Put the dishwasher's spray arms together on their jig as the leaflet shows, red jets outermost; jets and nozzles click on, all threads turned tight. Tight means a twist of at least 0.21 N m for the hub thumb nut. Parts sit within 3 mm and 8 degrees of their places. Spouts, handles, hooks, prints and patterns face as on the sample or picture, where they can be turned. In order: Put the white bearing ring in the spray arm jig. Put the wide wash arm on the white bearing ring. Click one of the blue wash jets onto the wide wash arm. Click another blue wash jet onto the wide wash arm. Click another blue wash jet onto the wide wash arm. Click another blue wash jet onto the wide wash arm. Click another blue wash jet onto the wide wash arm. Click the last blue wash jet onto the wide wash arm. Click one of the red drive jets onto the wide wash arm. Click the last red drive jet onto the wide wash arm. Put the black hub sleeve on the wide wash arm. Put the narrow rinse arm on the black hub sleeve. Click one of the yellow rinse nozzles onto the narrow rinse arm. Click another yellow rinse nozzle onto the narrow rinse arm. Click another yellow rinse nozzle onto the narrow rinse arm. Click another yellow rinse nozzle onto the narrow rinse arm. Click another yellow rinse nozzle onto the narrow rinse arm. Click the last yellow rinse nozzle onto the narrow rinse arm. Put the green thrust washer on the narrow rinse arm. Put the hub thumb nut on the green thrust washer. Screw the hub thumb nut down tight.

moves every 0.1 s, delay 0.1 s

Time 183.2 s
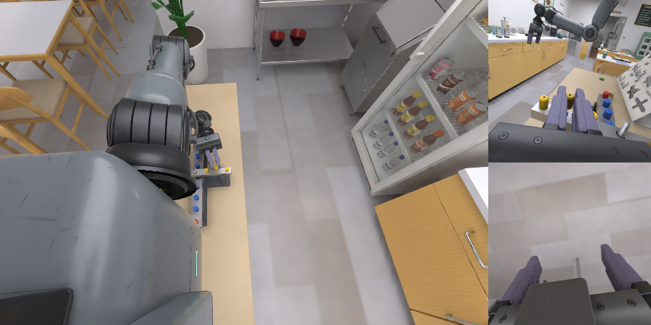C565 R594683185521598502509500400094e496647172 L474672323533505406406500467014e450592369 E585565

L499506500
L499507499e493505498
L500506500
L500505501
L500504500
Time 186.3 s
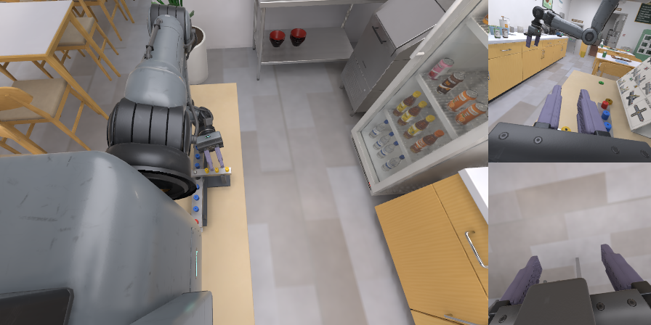C565 R594683185521598502509500400094e496647171 L478664315531510405405500469027e457571374 E585565

L524501454508506503500
L526502450509506502500
L528504448510505502500
L529505448510505502500
L529506449510505502500
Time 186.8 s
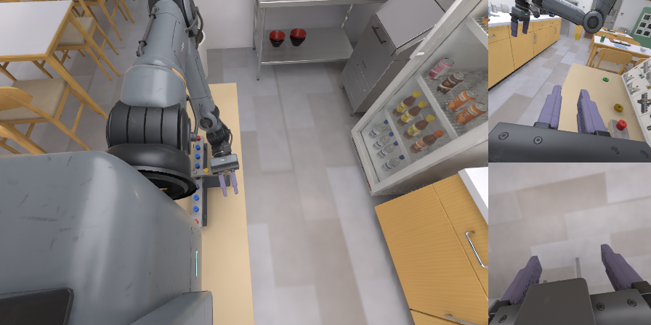C565 R594683185521598502509500400094e496647171 L492665289521526406402500478027e459571374 E585565

L529507450510505502500
L529508450510505502500
L529510450509505502500
L528513451509505501500
L527518453510505501500
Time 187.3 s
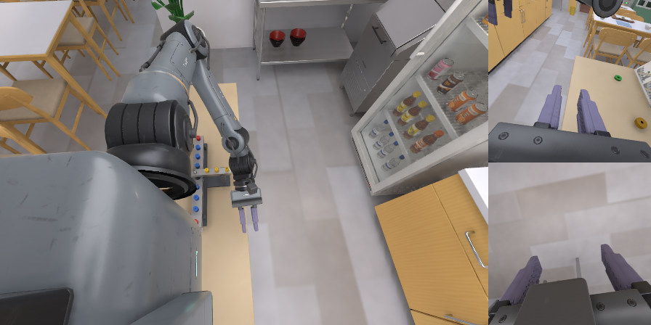C565 R594683185521598502509500400094e496647171 L508670260511543410401500488027e463596369 E585565

L522521462508504501500
L515522474505502500500
L507517488503501500500
L502507497
hold
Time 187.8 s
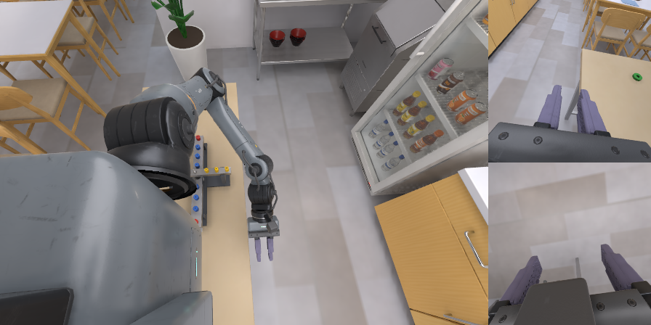C565 R594683185521598502509500400094e496647172 L516680245506552415400500493027e470613360 E585565

hold
hold
B497498500
B491493500
B482486500
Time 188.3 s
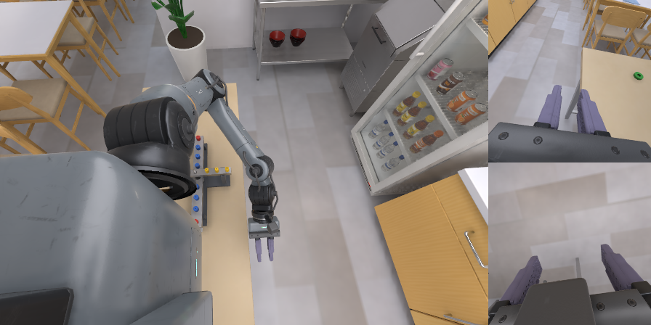C565 R594683185521598502509500400094e495647170 L516679245506552415400500493027e469613359 E585565

B474479500
B466473500
B460468500
B455464499
B452462499
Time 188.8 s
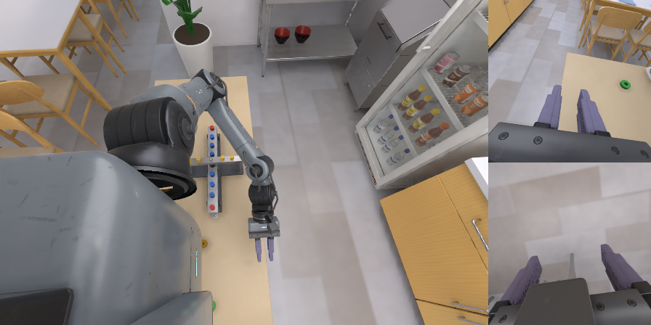C565 R590684184520598502509500400094e492648170 L512680244506552415400500493027e466613358 E585565

B450460500
B449460500
B450461499
L500500500 B454463499
B458466500
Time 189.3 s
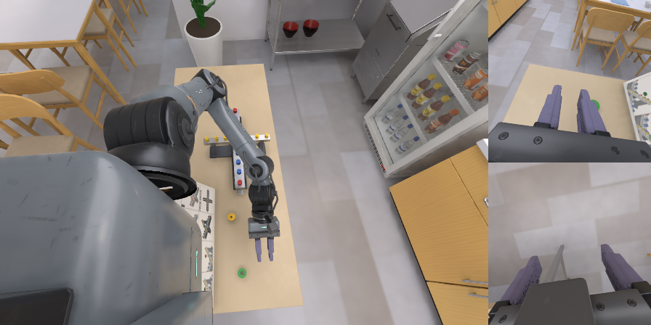C565 R589687185520598502509500400094e492651172 L512683245506552415400500493027e466616360 E585565

B463471500
B470477500
B478483500
B487489500
B495495500
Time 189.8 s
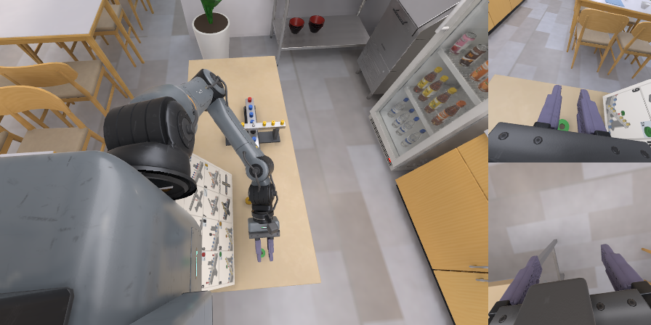C565 R595685188520598502509500400094e497649174 L517681248506552415400500493027e471614363 E585565

hold
hold
hold
hold
L499502500506502500500
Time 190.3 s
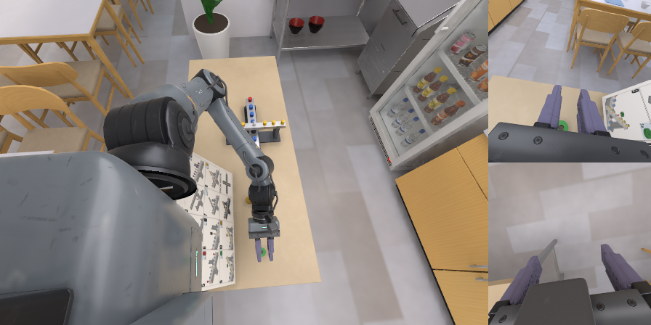C565 R596685189521598502509500400094e498649175 L518681249506552415400500493027e472614364 E585565

L499506502513505501500
L499514504520508501500
L498522505527510500521
L498526506530511498500
L499526507529511497500
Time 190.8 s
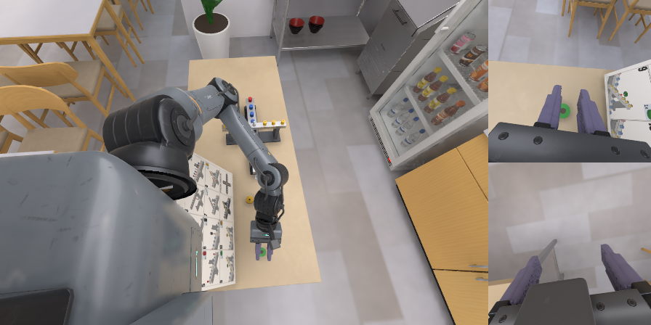C565 R596685189521598502509500400094e498649175 L517690251495582442400500508027e486620356 E585565

L500523507523509497500
L501518505517506498500
L500510503510503499500
hold
hold
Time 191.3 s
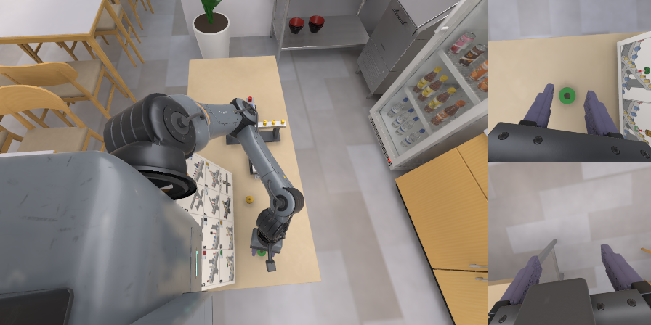C565 R596684189521598502509500400094e498649175 L517698254494594466402500518048e497626347 E585565

hold
hold
L500511500
L500521501
L500524500
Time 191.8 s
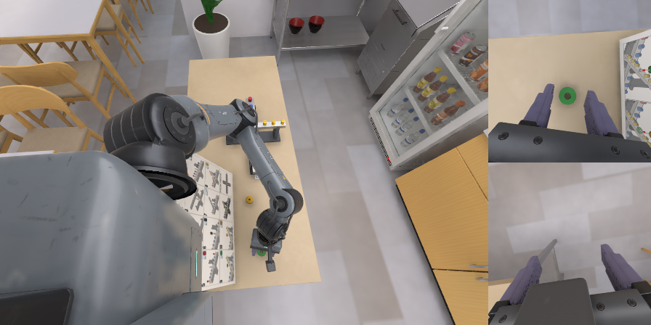C565 R596685189521598502509500400094e498649175 L517702254494594467402500518048e495627346 E585565

L500521500500500500460
L500513500500500500460
L500504501500500500460
hold
L500500500500500500462
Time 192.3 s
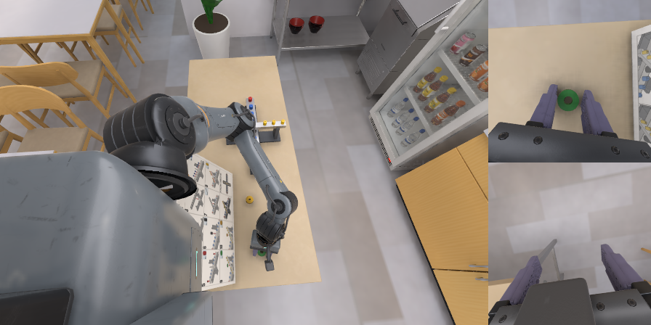C565 R596684189521598502509500400094e498649175 L517708254494594467402500518031e494628345 E585565

hold
L500498502
L500491512499497500500
L500483524499493500500
L499478539500488500500
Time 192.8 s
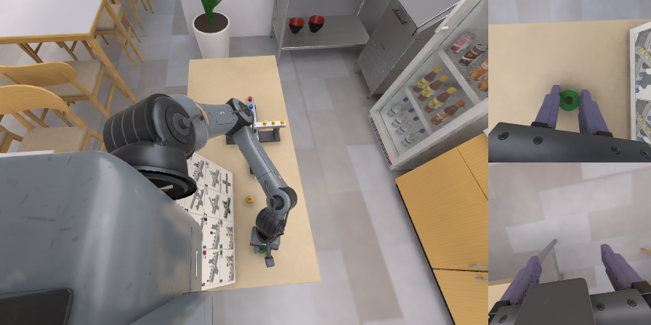C565 R596684189521598502509500400094e498649176 L517704259495594466401500513031e491624351 E585565

L498478550500485500500
L498479555500484500500
L498480556500483500500
L499481556500483500500
L499482556500484500500
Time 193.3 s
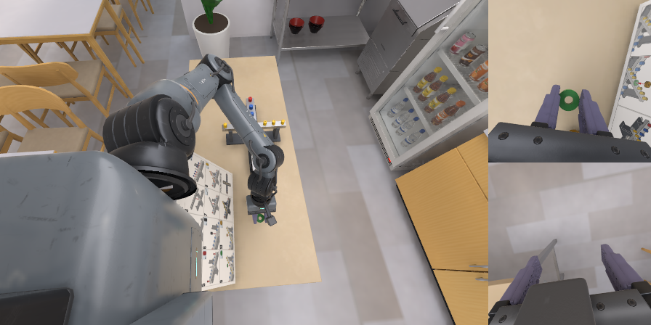C565 R596685189521598502509500400094e498649175 L516693289506594466402500482031e475600371 E585565

L499483557500484500500
L498483557500483500500
L498483557500483500500
L498484557500483500500
L499485558500483500500
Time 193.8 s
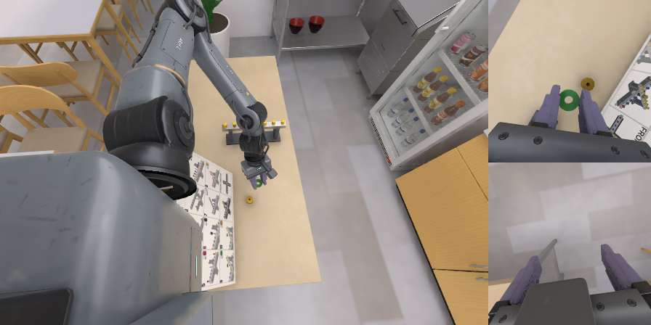C565 R596685189521598502509500400094e498649175 L515683320516594470412500452031e462567378 E585565

L498486559500483500500
L498486559500483500500
L498486558500483500500
L498487558500483500500
L498488558500483499500e489481494
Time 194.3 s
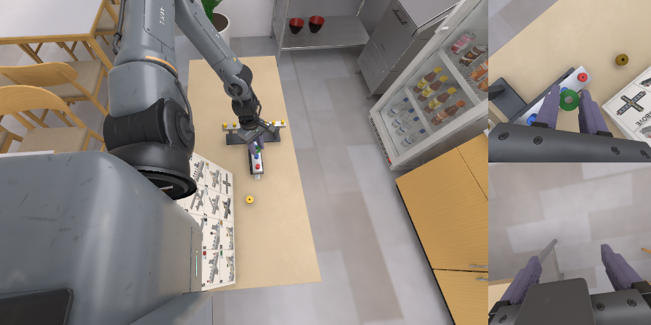C565 R596685189521598502509500400094e498649175 L514675353525594476432499426031e457546375 E585565

L498489559501483500500
L498492557501483500500
L498497546500486500500
L498502532500491500500
L499503516500495500500
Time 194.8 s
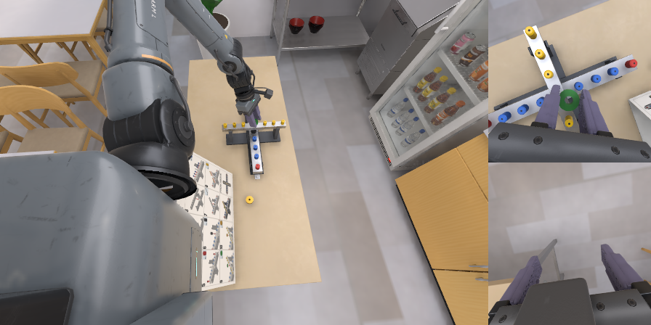C565 R596685189521598502509500400094e498649175 L513672380531594484455500411031e454543374 E585565

L500501505
hold
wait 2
L501512499
L501522498
L500522498501500500500
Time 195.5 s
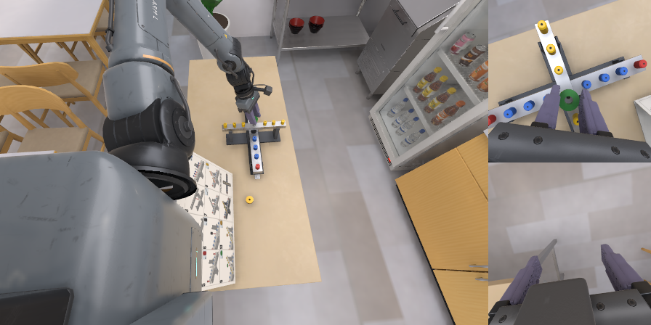C565 R596685189521598502509500400094e498649175 L514676381531594484456499410031e455547375 E585565

L500515500
L500508501
hold
hold
hold
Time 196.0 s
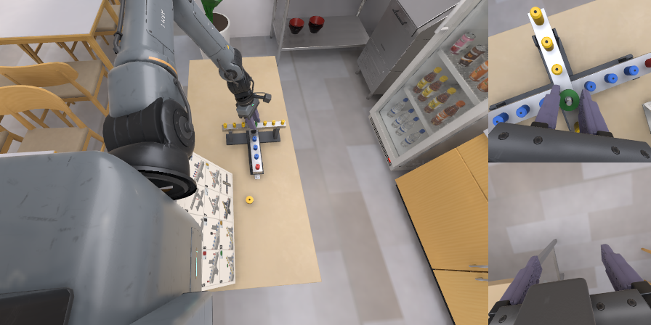C565 R596685189521598502509500400094e498649175 L514682381531594485456500410031e456550376 E585565

L500500499500500500513
hold
hold
hold
hold
hold
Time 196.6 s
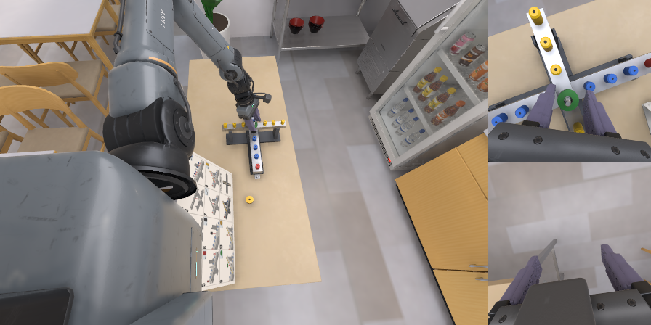C565 R596685189521598502509500400094e498649175 L514682381531594485456500410044e456550376 E585565

L500498501
L500487500
L500475500
L500470501
L500474498500500500503
L499487485500499502500
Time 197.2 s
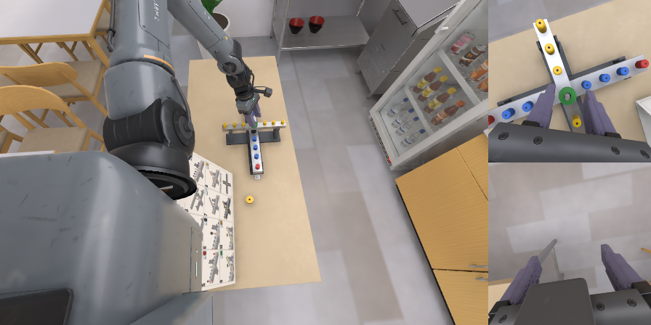C565 R596685189521598502509500400094e498649175 L514671381531594486456501410044e453540373 E585565

L497501471501497504500
L497510456502496505500
L496515446503495506500
L495518442503494507500
L495518442503494508500
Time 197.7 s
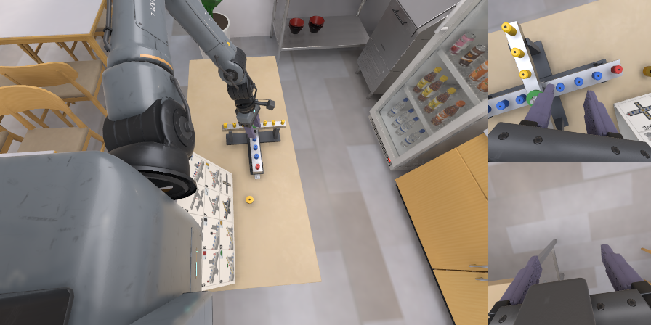C565 R596685189521598502509500400094e498649175 L512674359523597491463500407047e456545375 E585565

L495519442502494508500
L495520443502494507500
L495520443502494507500
L495521443502495507500
L495523444502495507500
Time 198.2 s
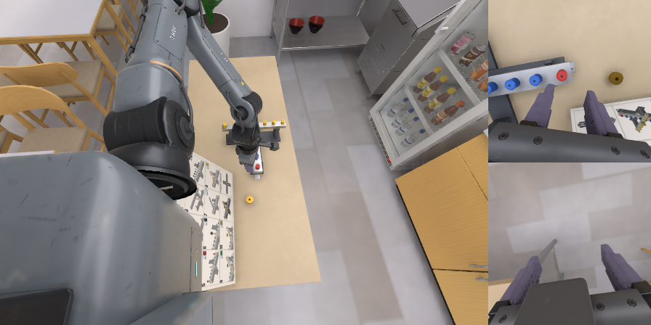C565 R596685189521598502509500400094e498649175 L509685328510599497474500403047e465576378 E585565

L496524447502495507500e531578481
L497523459502496506500
L498520473501497504500
L497512488
L498504497
